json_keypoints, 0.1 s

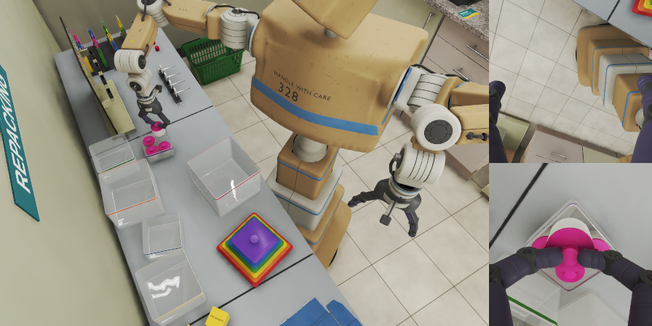R 235 -529 924, 0 -1 -100, -17 99 -1, 12, tips 0 -15 130, 0 14 130. L 300 297 1152, 0 0 -100, 0 -100 0, 126, tips 0 75 146, 0 -74 147. Base. Camera 756 227 1925, -45 -32 -83, -53 85 -4
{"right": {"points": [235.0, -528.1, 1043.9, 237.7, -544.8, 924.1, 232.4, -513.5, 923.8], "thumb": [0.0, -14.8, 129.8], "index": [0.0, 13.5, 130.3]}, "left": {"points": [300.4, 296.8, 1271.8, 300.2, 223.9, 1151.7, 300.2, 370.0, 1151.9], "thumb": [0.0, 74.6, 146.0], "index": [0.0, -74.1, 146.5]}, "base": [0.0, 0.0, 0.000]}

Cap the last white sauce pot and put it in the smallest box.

{"right": {"points": [236.8, -527.3, 1038.3, 238.6, -538.2, 918.4, 235.3, -518.4, 918.2], "thumb": [0.0, -8.0, 126.1], "index": [0.0, 0.6, 123.3]}, "left": {"points": [300.4, 296.9, 1271.8, 300.2, 224.0, 1151.7, 300.2, 370.1, 1151.9]}, "base": [0.0, -0.1, 0.000]}
